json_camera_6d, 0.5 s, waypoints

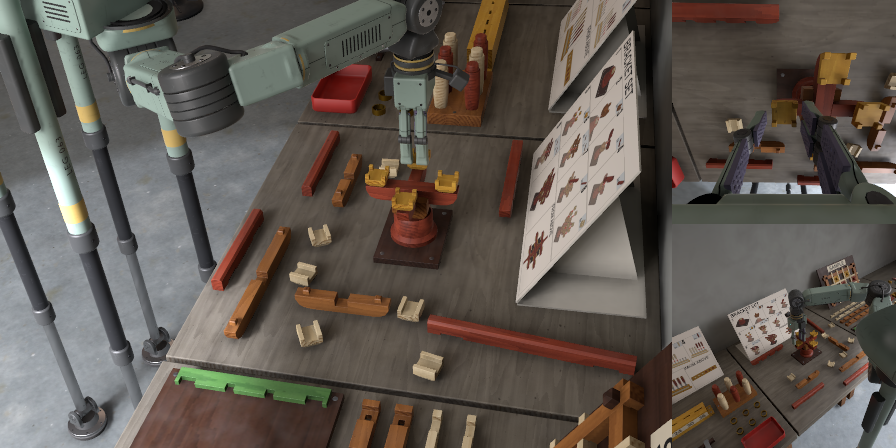R 136 -131 1436, 9 79 61, -25 61 -75, 44. Base. Camera 939, -8 -79 -61
{"arm": {"position": [0.136, -0.131, 1.436], "rotation": [0.964, 0.083, -0.253, -0.250, 0.611, -0.751], "gripper": 0.044}, "base": [0.000, 0.000, 0.000]}

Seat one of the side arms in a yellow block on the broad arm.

{"arm": {"position": [0.107, -0.153, 1.442], "rotation": [0.993, -0.116, 0.003, 0.073, 0.604, -0.794], "gripper": 0.031}, "base": [0.000, 0.000, 0.000]}
